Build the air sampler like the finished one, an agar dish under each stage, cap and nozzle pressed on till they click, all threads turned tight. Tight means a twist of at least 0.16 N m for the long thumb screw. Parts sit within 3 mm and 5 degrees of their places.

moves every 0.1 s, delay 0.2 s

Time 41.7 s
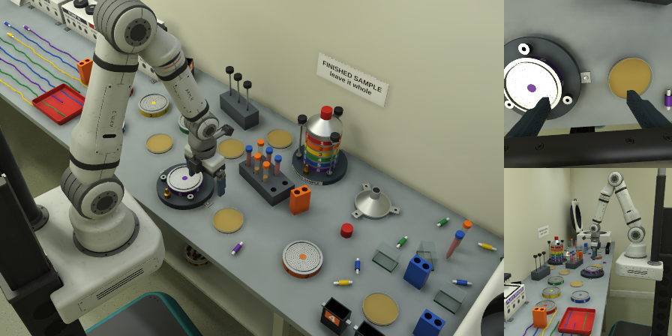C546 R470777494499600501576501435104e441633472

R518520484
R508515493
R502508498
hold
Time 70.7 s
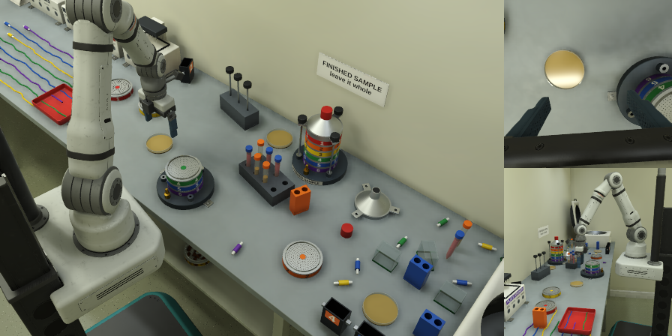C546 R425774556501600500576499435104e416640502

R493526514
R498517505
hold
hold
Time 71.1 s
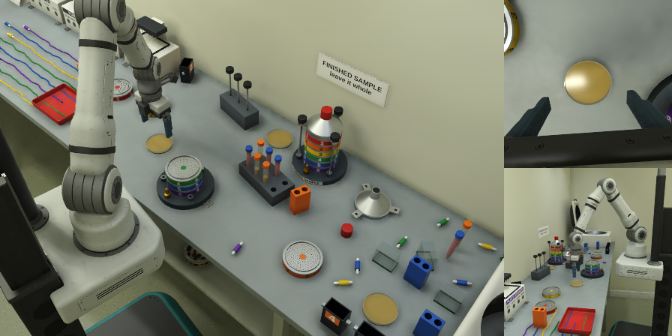C546 R422784563500600500576500435104e415647513

hold
R500500500
R500504500
R500510500
R500517500
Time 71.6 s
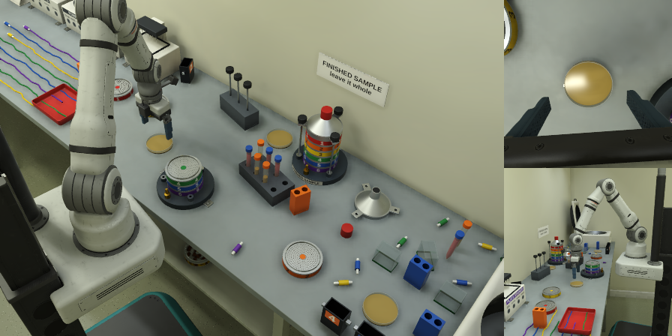C546 R422785563500600500576500435104e415648514

R500524500
R501525500
R501521500
R500515500
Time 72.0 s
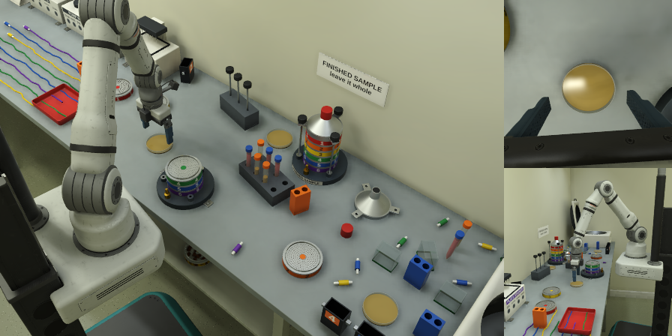C546 R422793563500600500576500435104e416653519

R500511500
R500508499500500500481
R500504500
hold
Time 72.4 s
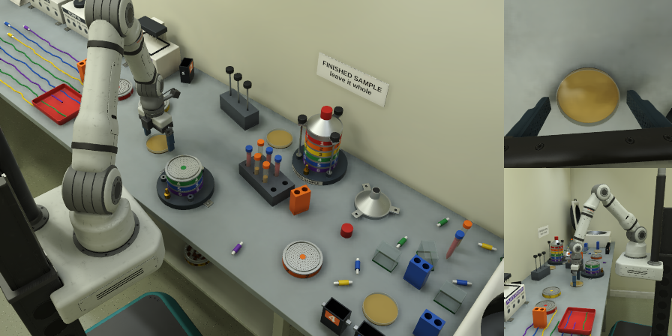C546 R422798563500600500576500435104e416656522

hold
hold
hold
R500495499
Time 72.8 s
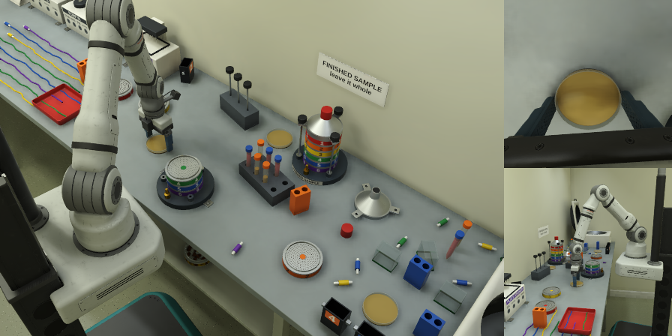C546 R422799563500600500576500435088e417657523

R500487499
R502474497
R504461493
R510453482
R518451468
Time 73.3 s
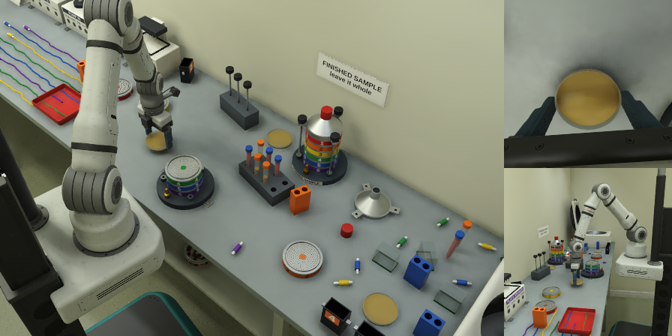C546 R422792563500600500576500435088e416650516

R525455457
R529461450
R531469446
R533475443
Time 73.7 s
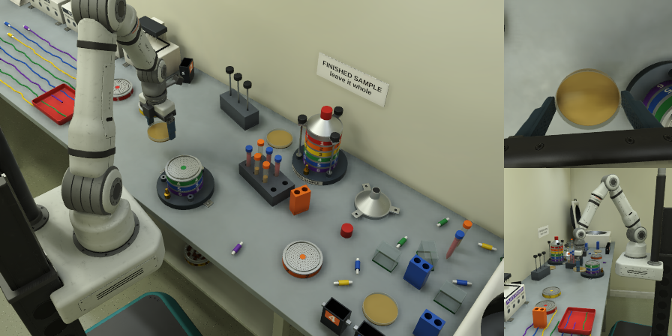C546 R430773549500600501576501435088e418636495

R533484445
R531494448
R525504459
R516512475
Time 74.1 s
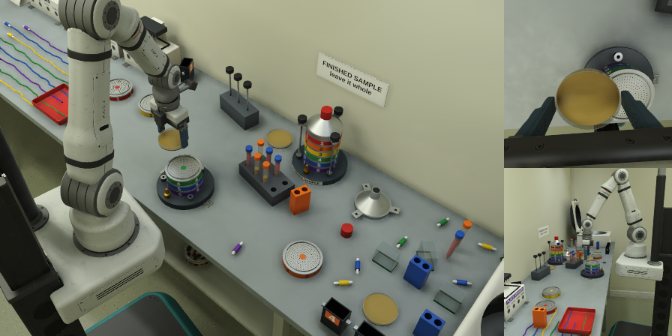C546 R443764527499600501576501435088e420629477

R507514488
R502509496
R501502499
hold
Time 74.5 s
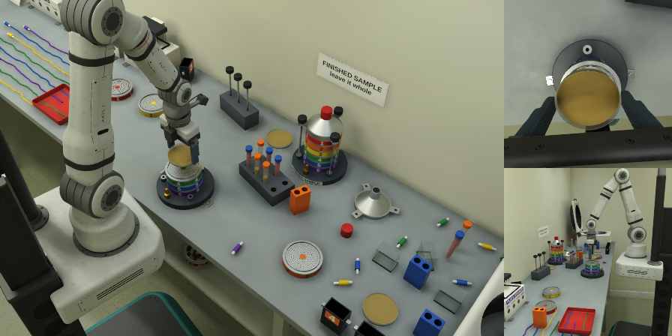C546 R448768518500600500576500435088e423630477

hold
R498504498
R497509496
R497513497
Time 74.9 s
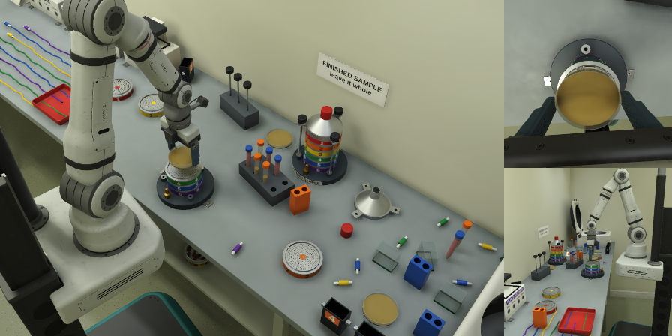C546 R449768518500600500576500435088e424630477

R499515499
R500513499
R500510499
R500507500
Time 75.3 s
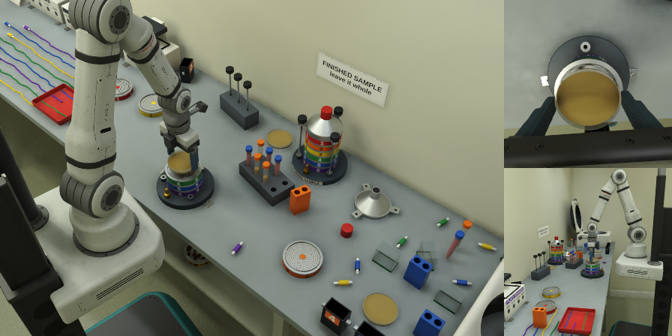C546 R448774517500600500576500435088e426632482

R500506500
R500504500
hold
hold
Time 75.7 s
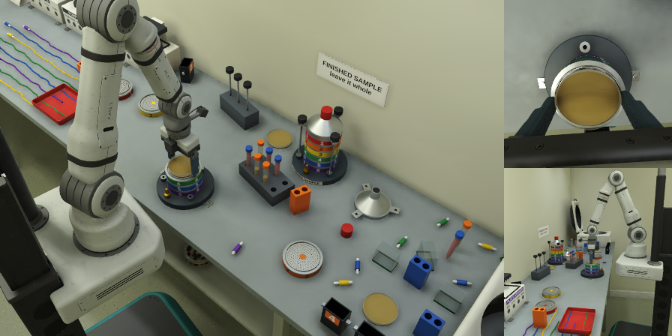C546 R448777516500600500576500435088e428633484

R500500500500500500511
hold
hold
hold
hold
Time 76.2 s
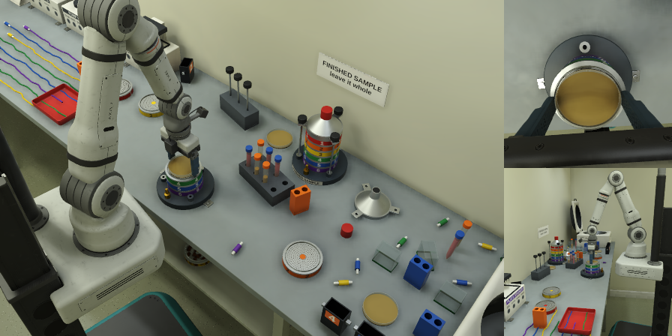C546 R448777516500600500576500435094e428633484

hold
R500496500
R500489500
R498484505
R494482511
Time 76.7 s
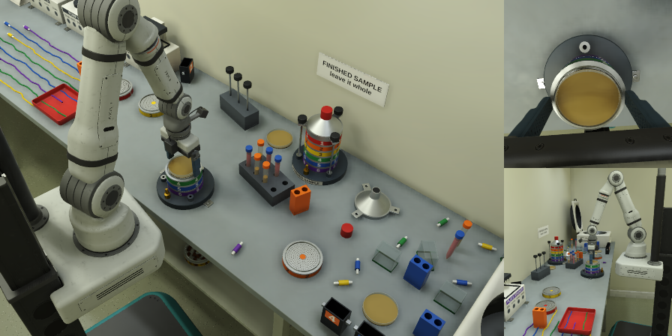C546 R448776516500600500576500435099e427632482

R488484525500499500500
R482487539500498500500
R477491552500498500511
R474495559500498500500
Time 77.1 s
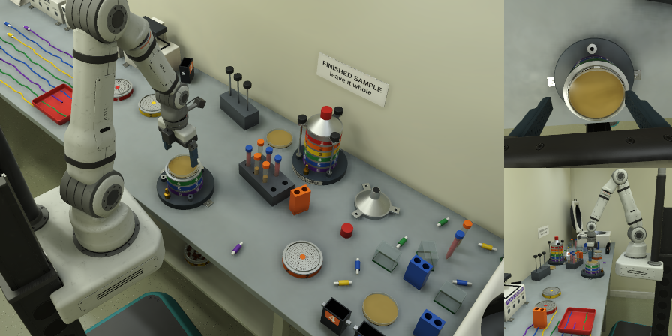C546 R445769523500600500577500436099e422631481

R472499562500497501500
R472502562500497501500
R472505563500497501500
R472506563501497500500
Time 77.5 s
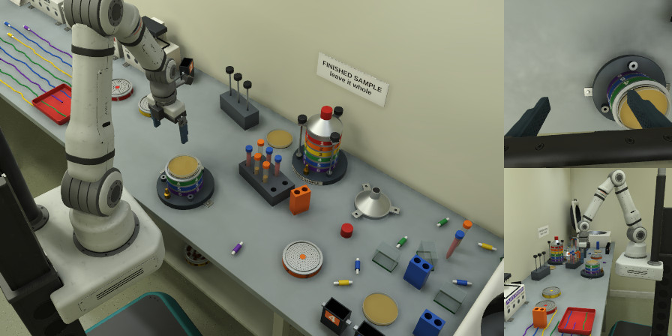C546 R434768547500600499579499439110e418636495

R472508563501497500500
R472510562
R472513562501498501500
R473515562501497501500
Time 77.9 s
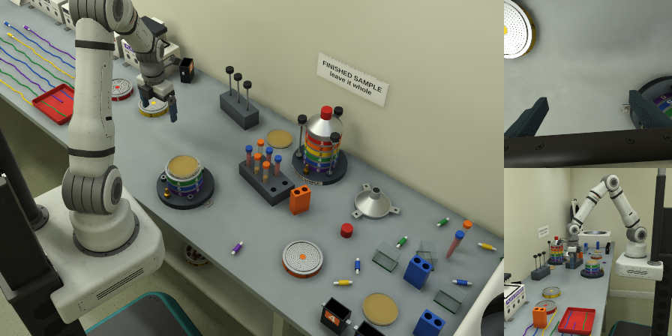C546 R423770573501600499581499442110e414646511

R474518558500497500500
R477521552500497500500
R482522540
R490521525
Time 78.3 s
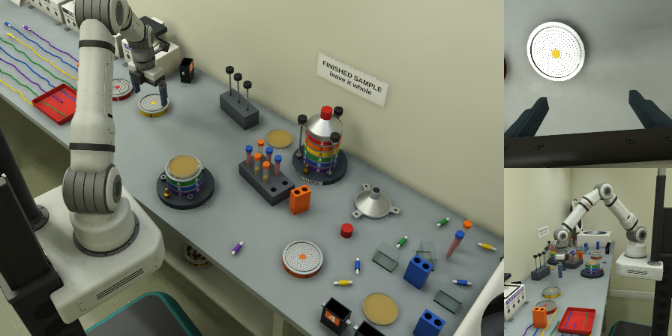C546 R412777597501600499583499445110e409661527

R496515512
R499508505
R500502501
hold
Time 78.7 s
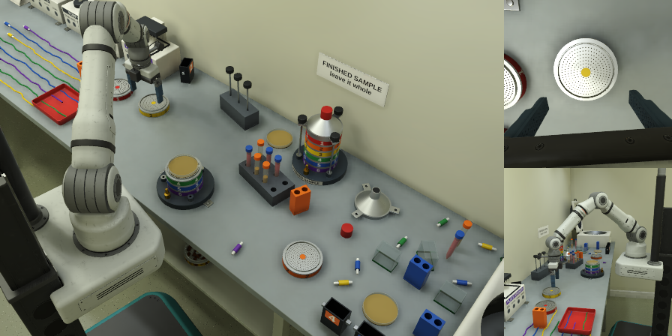C546 R408784606500600499584499446110e407668533

hold
hold
R501508500
R501517500
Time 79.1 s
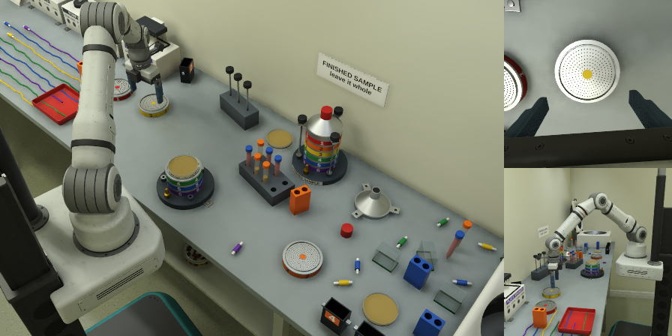C546 R408784606500600500584500446110e407668533

R501528501
R502532502
R505528505
R507519509
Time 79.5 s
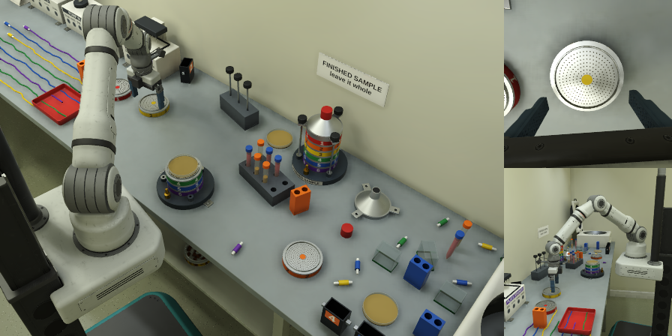C546 R408794607500600499584500446110e408674537

R507509511
R506503510501500500460
R504500506501500500460
R502499502500500500460
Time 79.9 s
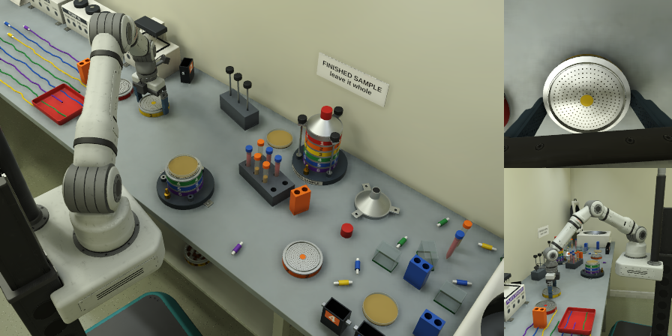C546 R411799611500600500584500446110e409680540

R500500500500500500460
R500498500500500500490
R500492500500500500490
R500483499500500500490
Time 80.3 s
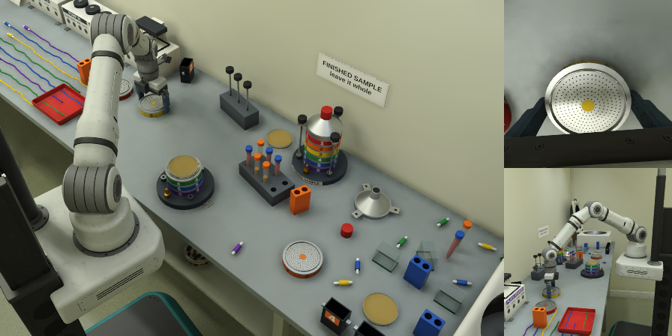C546 R411799611500600500584500446107e409680540

R502470494
R505459487
R509451477
R513450466500501500500
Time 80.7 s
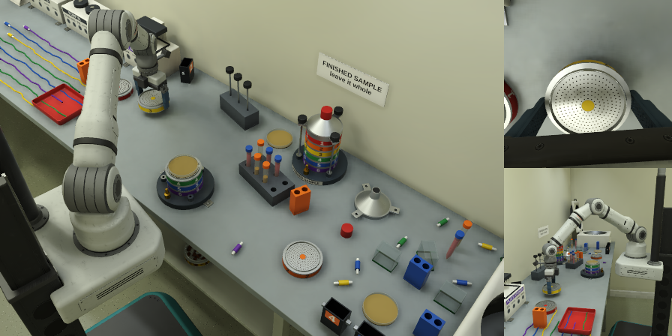C546 R412789609500600500584500446107e410672535

R517455456500502500500
R520463450499503500500
R522470446
R523475443499502500500
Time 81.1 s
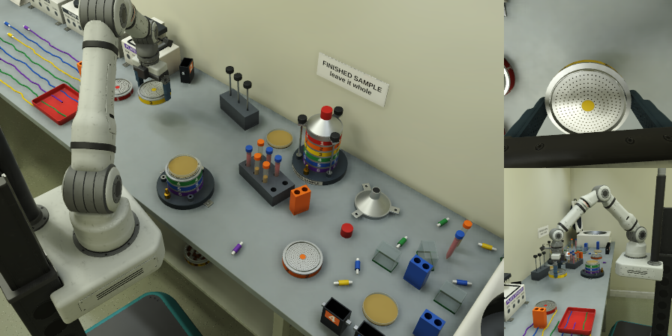C546 R419771593500600501583501444107e413653520

R524480441499502500500
R524484440500503500500
R524489440
R525492439499502499500
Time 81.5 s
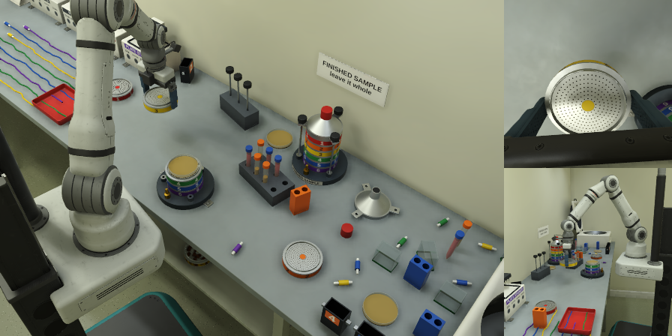C546 R428762569499600501581501441107e416639502

R525495439499503499500
R525498439499503500500
R525502438499503500500
R525506440
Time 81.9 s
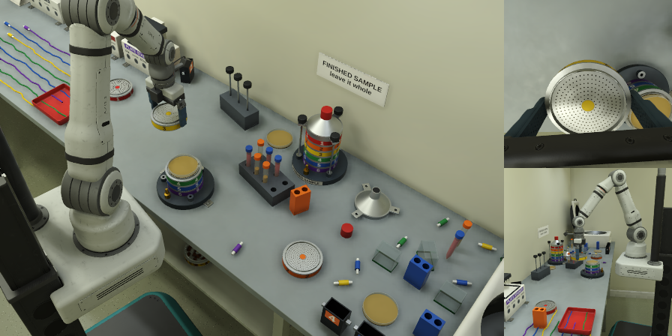C546 R438760545500600501579501438107e418632485

R523511445499502499500
R519515453499502499500
R513517468
R508516482500501500500
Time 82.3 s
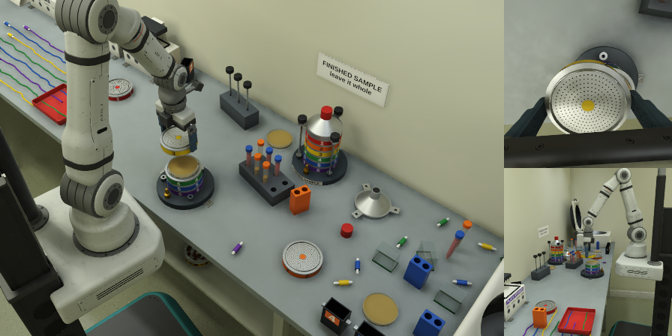C546 R447764522500600500577500436107e421629475

R503510493
hold
hold
R498503498
